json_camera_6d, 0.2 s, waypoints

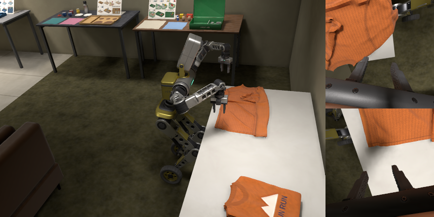R 387 17 1957, 11 82 56, 95 8 -31, 55. L 529 -321 2417, 11 82 56, -75 -30 59, 52. Base. Camera 2133, -9 -82 -57
{"right": {"position": [0.387, 0.017, 1.957], "rotation": [0.299, -0.565, 0.769, 0.948, 0.080, -0.309], "gripper": 0.055}, "left": {"position": [0.529, -0.321, 2.417], "rotation": [-0.655, 0.484, -0.580, -0.748, -0.303, 0.591], "gripper": 0.052}, "base": [0.000, 0.000, 0.000]}

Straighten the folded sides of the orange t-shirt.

{"right": {"position": [0.387, 0.057, 2.026], "rotation": [0.299, -0.568, 0.767, 0.942, 0.047, -0.332], "gripper": 0.054}, "left": {"position": [0.498, -0.247, 2.438], "rotation": [-0.840, 0.369, -0.397, -0.535, -0.439, 0.722], "gripper": 0.052}, "base": [0.000, 0.000, 0.000]}
